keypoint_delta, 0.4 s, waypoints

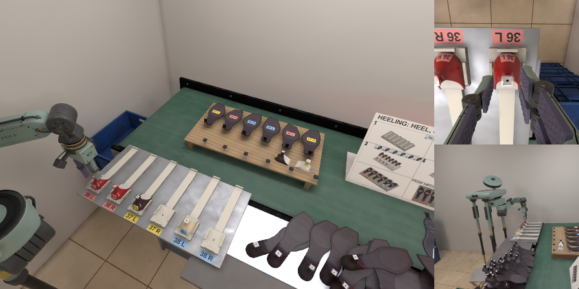R -424 665 511, 0 100 0, -91 0 42, 32. Base. Camera 783, 2 70 71, 100 -3 0

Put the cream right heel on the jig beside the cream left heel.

R578473493500500501494499486 B500500500
